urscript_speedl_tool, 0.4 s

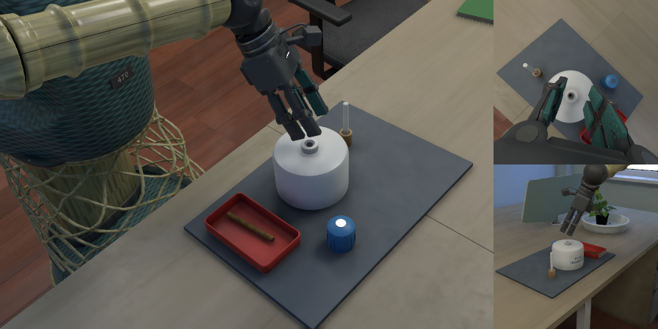R 22 604 709, 39 91 -13, -31 -1 -95, 41. Camera 774, -9 70 71, 99 12 0

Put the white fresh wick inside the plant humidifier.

speedl(in_tool([0.024, -0.183, 0.037, 0.21, 0.73, -0.30]), a=5)
rq_move(162)
